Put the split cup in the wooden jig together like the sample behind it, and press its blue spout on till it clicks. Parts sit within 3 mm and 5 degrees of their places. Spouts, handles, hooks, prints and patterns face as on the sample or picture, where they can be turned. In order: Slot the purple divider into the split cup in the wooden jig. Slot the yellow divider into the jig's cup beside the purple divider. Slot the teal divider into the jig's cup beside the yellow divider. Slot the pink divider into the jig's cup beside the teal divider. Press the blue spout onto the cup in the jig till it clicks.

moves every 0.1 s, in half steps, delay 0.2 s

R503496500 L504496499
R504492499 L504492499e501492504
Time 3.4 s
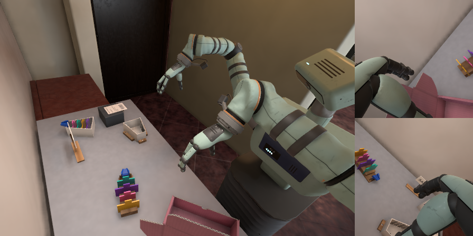C537 R503587410500600500413500450081t513490603i518589604m503590605e577555471 L524587321500600500587500550081t513510603i518411604m503410605e591556274

R506480500e504478499 L506480500e514466509
R507464502500500503500e507458499 L507464502e521444513
R507452502e501450501 L507450502500500503500e522436515
R507444502e496450501 L507444502e521436516
R504448499e493454501 L504448499e517446515
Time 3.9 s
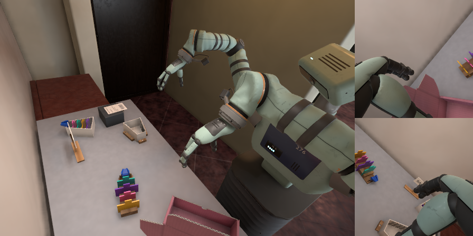C537 R504581410499600500413499450081t513490603i518589604m503590605e578551471 L524582321500600500587500550081t513510603i518411604m503410605e594548276

R500454497e491458503 L500454497e512452513
R500458497e493460504 L500460497e509456513
R501460499e494462505 L500460497e508458512
R503460497e493462504 L503460497e507458510
R504458499e493462504 L504460499e507458510
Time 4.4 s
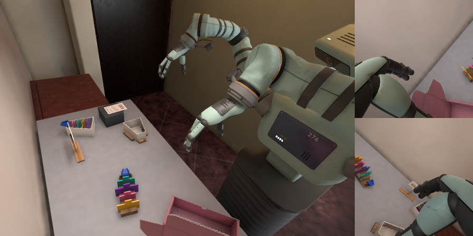C537 R504569410499600500413499450081t513490603i518589604m503590605e578538472 L525569321500600500587500550081t513510603i518411604m503410605e599533280

R503456500500500500500e493462504 L504458499e505458511
R501460499e491462503 L501460499500500500500e504460510
R500464497e491462503 L501466499e503462509
R500470497e494462503 L500472497e503462506
R501482499500500500500e496474501 L502484496e501476504
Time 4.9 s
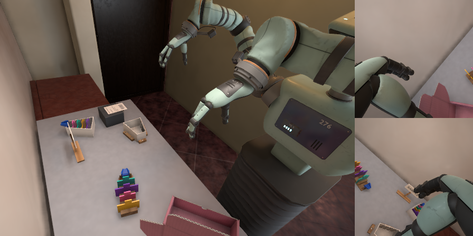C537 R504558410500600500413500450081t513490603i518589604m503590605e576527473 L525558321500600500587500550081t513510603i518411604m503410605e601521282

R503494497
hold
hold
L503494500500500500500
hold
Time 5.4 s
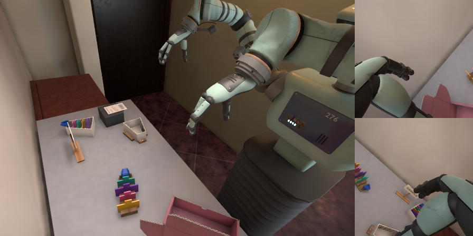C537 R503556410500600500413500450081t513490603i518589604m503590605e575521473 L524556321500600500587500550081t513510603i518411604m503410605e601515283

B499498503
B497494510
B495487521
B493480533
B491474544
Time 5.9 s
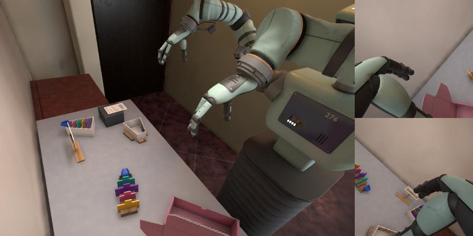C537 R502555408500600500414500448081t513490603i518589604m503590605e574521473 L525556319500600500585500552081t513510603i518411604m503410605e603515284

B489468553
B487463560
B486460566
B485457572
B484454575
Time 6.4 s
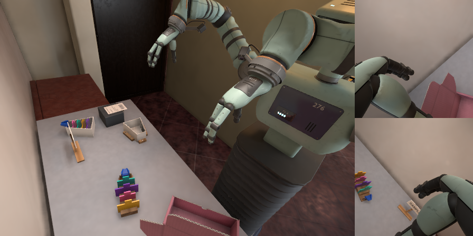C537 R493555399500600500426500433081t513490603i518589604m503590605e553521476 L532555317500600500574500567081t513510603i518411604m503410605e614515295

B484453577
B485454577
B485455575
B486457570
B487461564
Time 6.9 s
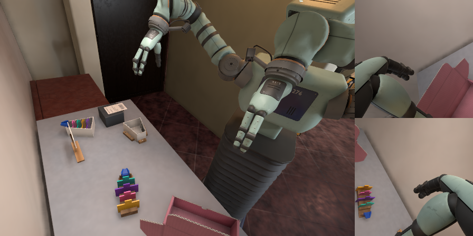C537 R482555383500600500449500414081t513490603i518589604m503590605e518521473 L544555315500600500551500586081t513510603i518411604m503410605e629515317

B488465558
B489470550
B491476540
B493483529
B496489518
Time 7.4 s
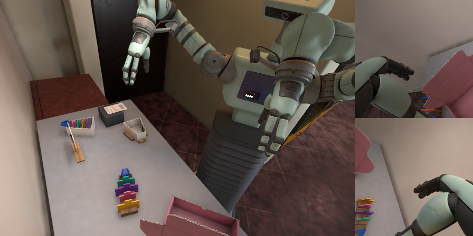C537 R477556367500600500469500405081t513490603i518589604m503590605e491521463 L553556315500600500531500595081t513510603i518411604m503410605e636515337

B498495508
hold
hold
hold
hold
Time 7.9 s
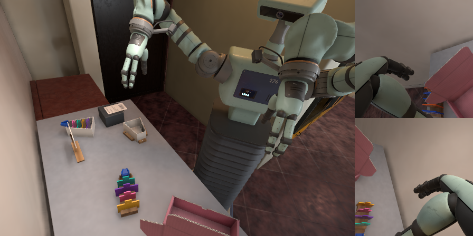C537 R478555364500600500474500404081t513490603i518589604m503590605e484521459 L555556315500600500526500597081t513510603i518411604m503410605e637515343

hold
R499510499500496500500t500505501i500495501m500494500
R500528492499492501500t500511501i500489501m500489500
R499552482496488501500t500511501i500488501m500488500
R497572473496484501500t500512500i500489500m500488500
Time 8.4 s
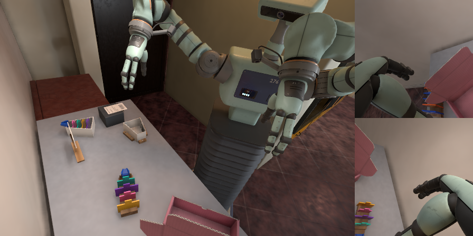C537 R477557363500600500475500403081t513492604i518586605m503587605e484522459 L555555316500600500526500596081t513510603i518411604m503410605e637515343

R494584470496480501500t500511500i500489500m500488500
R494590470493478501500t500512500i500489500m500488500
R494590470493478501500t500513500i500489500m500488500
R494588470493478501500t500511500i500488500m500488500
R493588469493478501500t500510500i500487500m500488500
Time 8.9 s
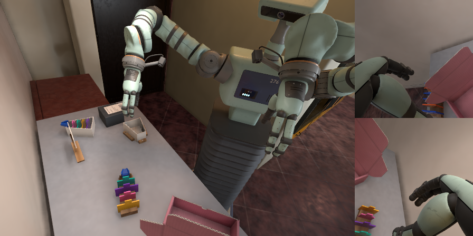C537 R475580355500600495493495400045t513510605i518567606m503568605e477530455 L555555315500600500526500596081t513510603i518411604m503410605e637515343

R493590469494478500500t500510500i500494500m500490500
R494590470494478500500t500509500i500493500m500494500
R493588469493480501500t500504500m500497500
R492588471494482500500t500500499i500497499
R495588474494482500500t500501500m500499500
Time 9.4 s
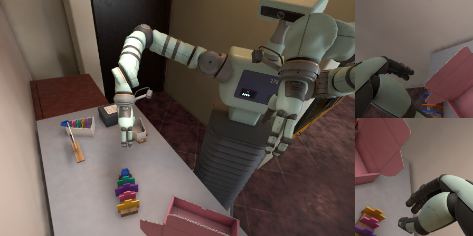C537 R472606346502599490514490402016t513525605i518554606m503553605e469546445 L555555315500600500526500596081t513510603i518411604m503410605e637515343

R496586479494484500500
R496582481496488501500t500502500
R499580487497490500500
R500576492497494500500
R500558497
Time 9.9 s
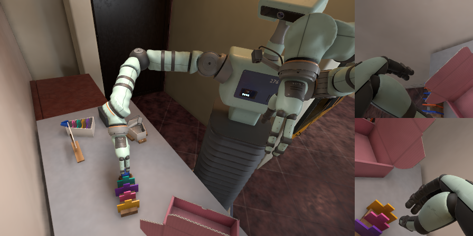C537 R471631339505599486529485405013t513526605i518552605m504552605e467568437 L555555316500600500526500596081t513510603i518411604m503410605e637515343

R501536499499498501500
R503514500
hold
hold
hold
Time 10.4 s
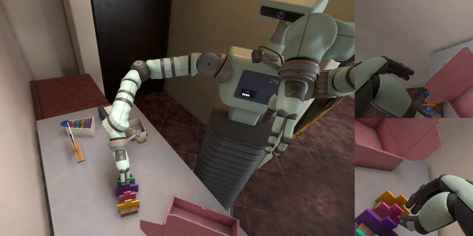C537 R470643338505599485531484406013t513527604i518552605m504552605e468580434 L555555316500600500526500596081t513510603i518411604m503410605e637515343

hold
R504494502
R504492502
hold
hold
R503498503
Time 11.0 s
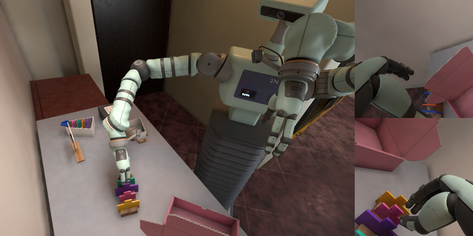C537 R471643338505599485531484406013t513527604i518552605m504552605e468579434 L555555315500600500526500596081t513510603i518411604m503410605e637515343

R503506503
R504518502
R506534503501500501500e505518490
R504542504
R503536503
R504524502
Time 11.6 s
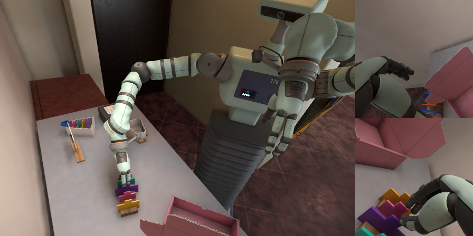C537 R471647338505599485531485406013t513527604i518552605m504552605e469582433 L555555316500600500526500596081t513510603i518411604m503410605e637515343

R503510503
R503500503
hold
hold
Rt500504500i500497501m500495500
hold
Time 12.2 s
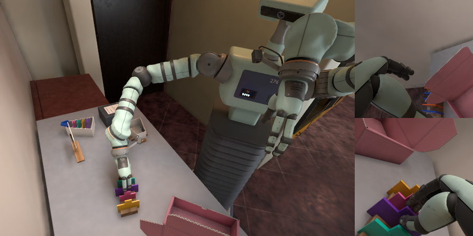C537 R471654338505599486531485406013t513527604i518552605m504552605e470586432 L555555316500600500526500596081t513510603i518411604m503410605e637515343

Rt500504500i500496500m500494500
Rt500504500i500494500m500494500
Rt500504500i500494500m500494500
Rt500501500i500494500m500499499
Rt501508497i500495497m500497497
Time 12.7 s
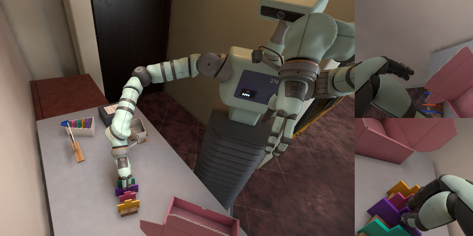C537 R471654338505599486531485406003t513531605i518547606m503545606e470586432 L555555315500600500526500596081t513510603i518411604m503410605e637515343

Rt502523490i499487493m501492495
Rt505534480i498480487m501488493
Rt505535478i497478487m501487493
Rt505535478m501486492
Ri498477487
